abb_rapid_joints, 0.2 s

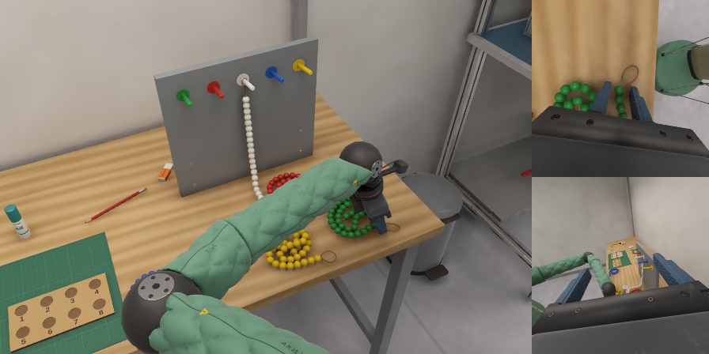R joints 38 53 19 117 -65 75 -15, 603 -443 529, 48 87 -7, 88 -48 3, 110. L joints 84 16 -95 109 -87 70 -35, 573 -198 15, -19 -25 -95, -81 59 1, 33. Torso joints 593. Camera 236 500 859, 52 -51 -68, -72 -69 -3
T_ROB_R: MoveAbsJ [38.2,52.6,19.2,116.9,-65.2,74.7,-15.2], vmax, fine, tool0;
T_ROB_R: g_MoveTo 110.0;
T_ROB_L: MoveAbsJ [83.7,16.1,-95.0,108.9,-87.4,70.2,-35.1], vmax, fine, tool0;
T_ROB_L: g_MoveTo 33.1;
Set_torso [593.3];

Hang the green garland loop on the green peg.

T_ROB_R: MoveAbsJ [38.4,52.6,19.0,116.8,-65.2,74.7,-15.1], vmax, fine, tool0;
T_ROB_L: MoveAbsJ [84.0,16.2,-95.2,108.9,-87.3,70.0,-35.1], vmax, fine, tool0;
T_ROB_L: g_MoveTo 33.3;
Set_torso [592.1];
